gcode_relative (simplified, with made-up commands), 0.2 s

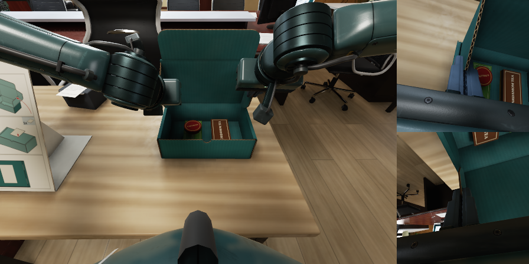R 483 -135 173, 66 -3 -75, 6 100 1, 2. L 487 91 153, 78 1 -62, 1 -100 0, 2. Base. Head 0 44. Camera 112 0 395, 72 0 -69, 0 -100 0

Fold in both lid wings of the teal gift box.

T1 G91 G1 X-13.4 Y0.3 Z-16.8 A-0.5 B-9.5 C-0.5 S0.0
T2 G91 G1 X-11.1 Y0.3 Z-15.7 A-0.1 B-9.5 C0.5 S0.4
